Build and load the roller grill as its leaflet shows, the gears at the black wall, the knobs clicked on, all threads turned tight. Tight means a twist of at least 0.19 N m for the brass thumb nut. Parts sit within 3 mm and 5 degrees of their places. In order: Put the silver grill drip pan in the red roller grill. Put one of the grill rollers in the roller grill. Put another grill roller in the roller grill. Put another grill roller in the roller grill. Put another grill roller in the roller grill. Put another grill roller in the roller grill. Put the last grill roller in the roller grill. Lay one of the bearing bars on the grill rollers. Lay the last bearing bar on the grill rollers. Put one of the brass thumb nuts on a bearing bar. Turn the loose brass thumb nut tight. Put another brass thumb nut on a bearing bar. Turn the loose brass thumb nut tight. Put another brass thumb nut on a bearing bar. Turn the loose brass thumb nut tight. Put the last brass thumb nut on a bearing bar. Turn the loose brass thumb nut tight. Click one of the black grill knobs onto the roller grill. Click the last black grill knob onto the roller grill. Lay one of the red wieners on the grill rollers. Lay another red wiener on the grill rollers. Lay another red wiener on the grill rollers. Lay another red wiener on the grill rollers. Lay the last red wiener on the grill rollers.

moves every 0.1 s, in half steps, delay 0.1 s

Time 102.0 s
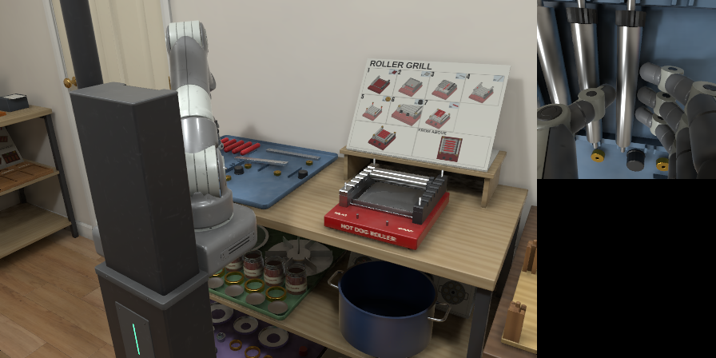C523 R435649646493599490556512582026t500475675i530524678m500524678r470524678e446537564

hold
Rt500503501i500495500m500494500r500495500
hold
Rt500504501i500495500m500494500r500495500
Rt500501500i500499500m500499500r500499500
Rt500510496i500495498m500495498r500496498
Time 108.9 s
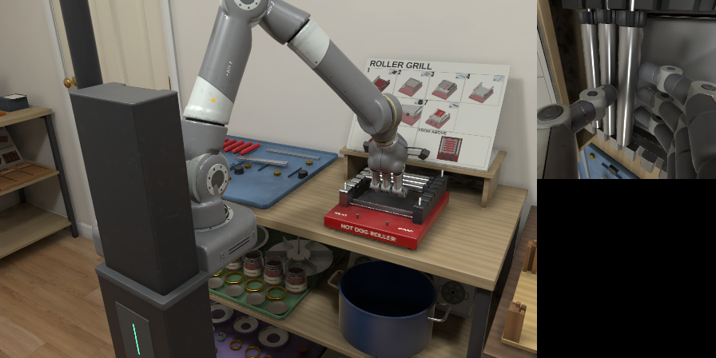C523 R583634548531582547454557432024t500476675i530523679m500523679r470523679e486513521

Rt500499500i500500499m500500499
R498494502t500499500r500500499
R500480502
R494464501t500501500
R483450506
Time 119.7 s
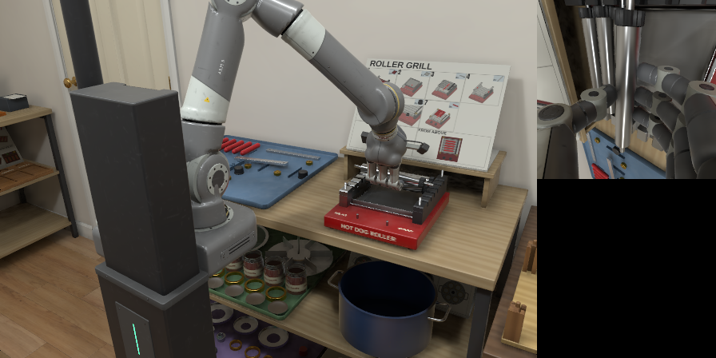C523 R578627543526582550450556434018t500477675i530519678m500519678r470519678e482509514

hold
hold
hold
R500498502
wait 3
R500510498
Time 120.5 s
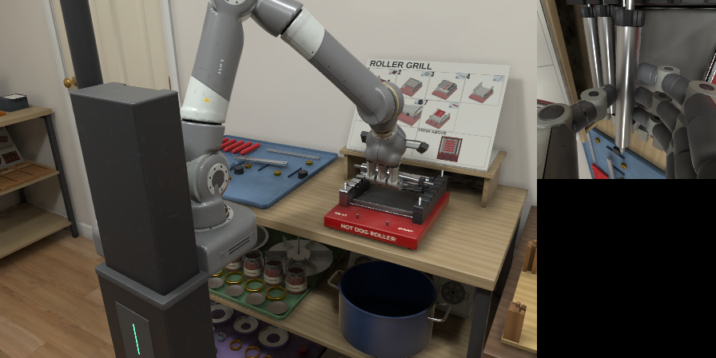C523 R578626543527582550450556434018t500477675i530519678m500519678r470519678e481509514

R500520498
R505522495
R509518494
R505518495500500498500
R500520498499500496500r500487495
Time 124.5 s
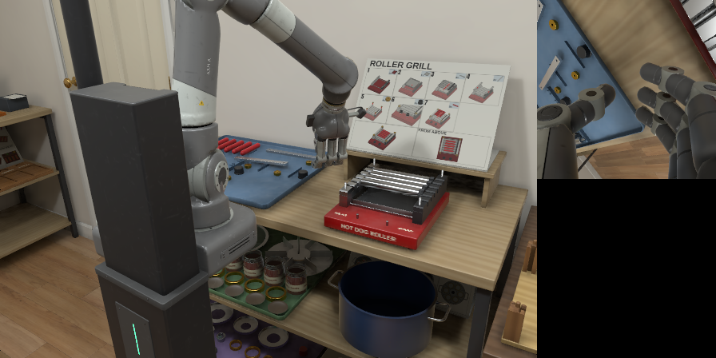C523 R531619568487590542527544414026t500474676i530524678m500524678r470524678e466504500

R391518562491434498500
R393518562493434495500
R392518560493436495500e485508546
R390518558495436495500
R390518560496436493500
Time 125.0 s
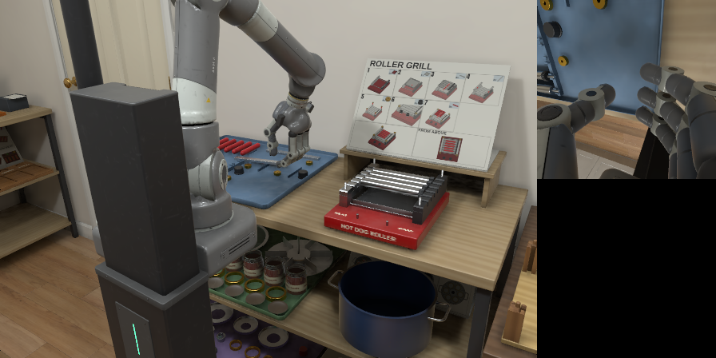C523 R501624585472594521575535444026t500474676i530524678m500524678r470524678e464505509

R392518560496436493500
R390518560498436492500
R388520559498436490500
R390518558500436490500
R390518558502436491500
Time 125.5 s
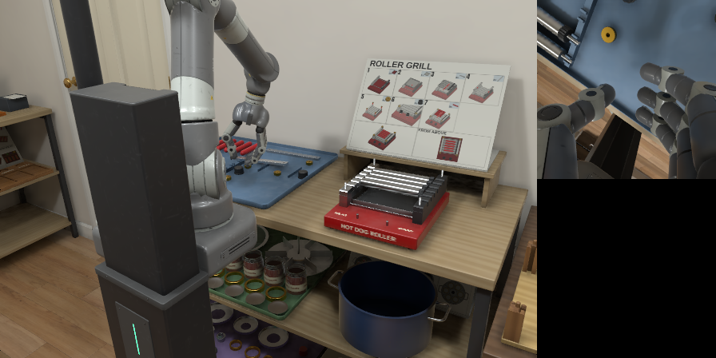C523 R468630603475597498597525504026t500474676i530524678m500524678r470524678e457510526

R390518558504438491500
R389518556504438491500
R389518556505436493500
R391518556507438494500
R402516549507444494500e453530541
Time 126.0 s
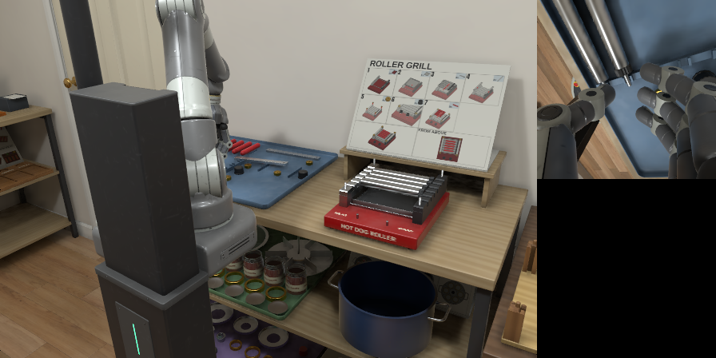C523 R441635618486598489581518556026t500474676i530524678m500524678r470524678e449516538

R417514540507452494500
R437510532505464497500
R460506523504476499500
R478504513504488501500
R491502504502496502500
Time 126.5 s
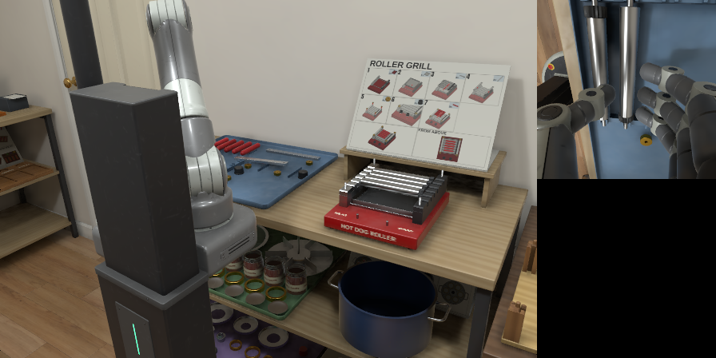C523 R423638627493599489557512581026t500474676i530524678m500524678r470524678e439523548

hold
hold
hold
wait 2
R502500498
hold
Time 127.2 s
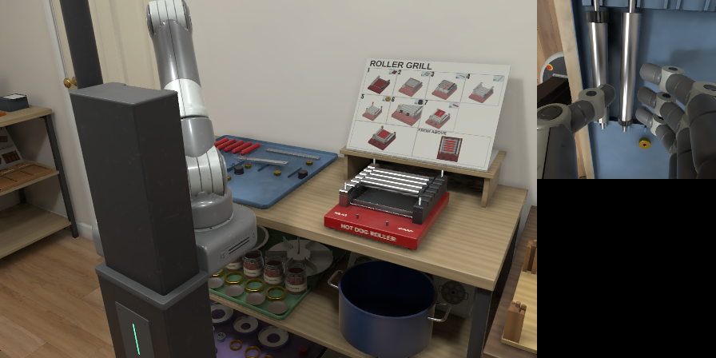C523 R423638628493599490556512582026t500474676i530524678m500524678r470524678e439523548

hold
hold
R500512500
R500528500
R500538500
R500540500
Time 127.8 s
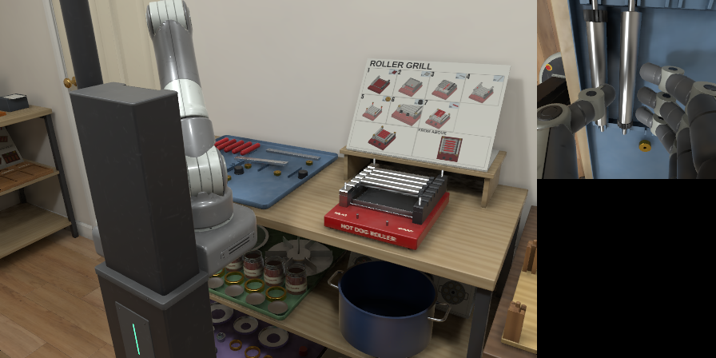C523 R423641627493599490556512582026t500474676i530524678m500524678r470524678e439524549

R500536500
R500526500
R500514500
hold
hold
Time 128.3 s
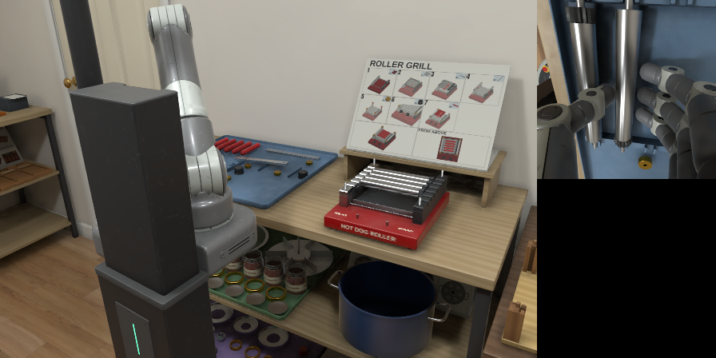C523 R423649628493599490556512582026t500475676i530524678m500524678r470524678e438527552

hold
Ri500495500m500496500r500496500
hold
Rm500496500r500496500
Ri500495500m500496500r500496500
Ri500501500m500496500r500496500
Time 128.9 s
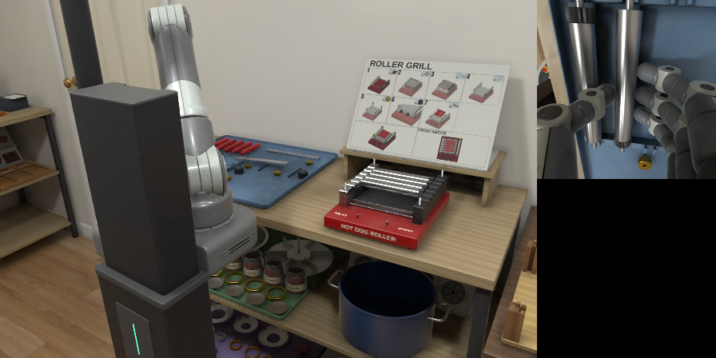C523 R423649628493599490556512582023t500474676i530520678m500521678r470521678e438527552

Ri500501500m500501500r500496500
Rt500505499i500497499m500499499r500499499
Rt500514495i500492497m500494497r500494497
Rt500522491i500487496m500488496r500489496
Rt500523490i500487495m500488496r500488495
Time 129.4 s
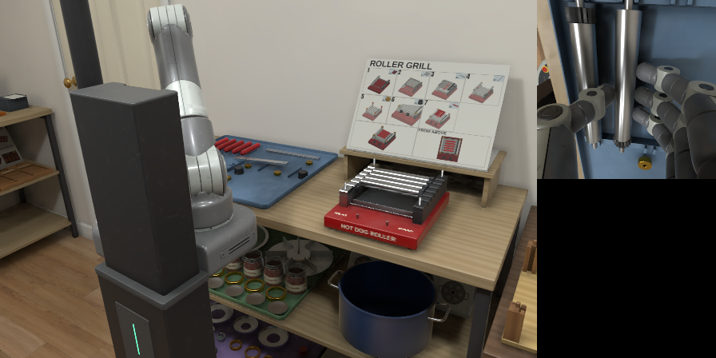C523 R422649628493599490556512582021t500475675i530519678m500519678r470519678e438527552

Rm500488496r500488496
hold
hold
R502482500
R503466497
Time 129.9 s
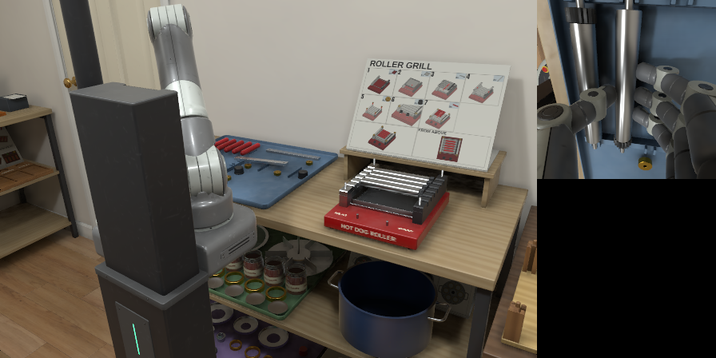C523 R422649628493599490556512582018t500477675i530518678m500518677r470519678e438527552

R518458488503500497500
R540460477505500497500
R567464461507500496500
R589470448509500494500
R600476440511500494500
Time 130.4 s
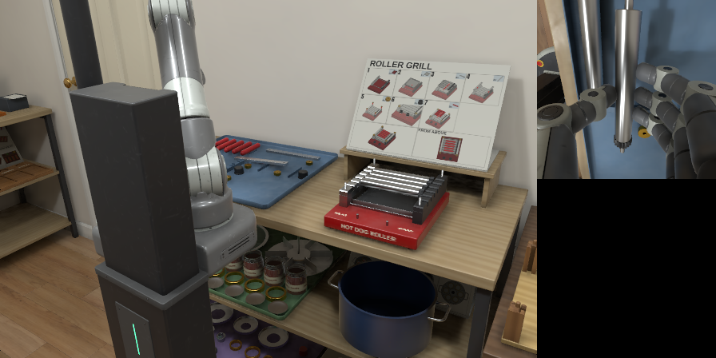C523 R434639621496600495556506582018t500477675i530518678m500518677r470519678e442519543

R604478439513500493500
R604480439511498494500
R606482439510500492500
R606482439510500492500
R604482439510500492500
